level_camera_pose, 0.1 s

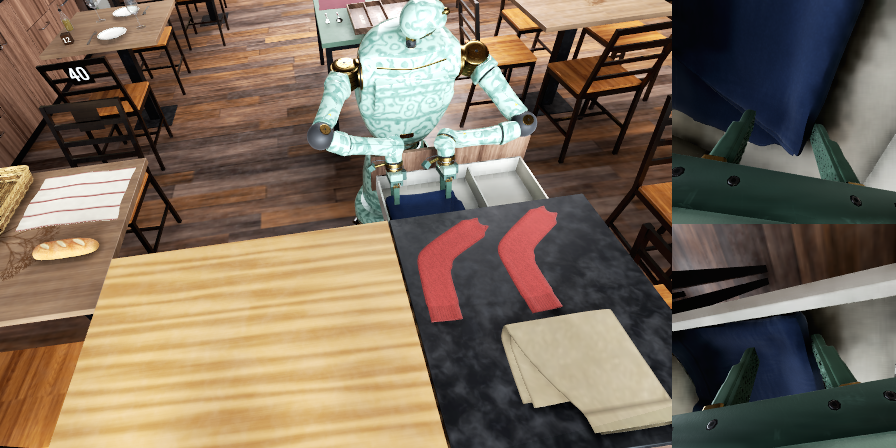R 137 1135 1159, 3 95 -31, -9 31 95, 58. L 336 1135 1178, 4 95 -31, -9 31 95, 62. Base. Camera 1780, -6 74 67, 100 9 0
R534784540503595469491531595058 L584784544504595469491531595062 B500500500

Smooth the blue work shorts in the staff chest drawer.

R534783541502598478491522597070 L584783546502598479490521597072
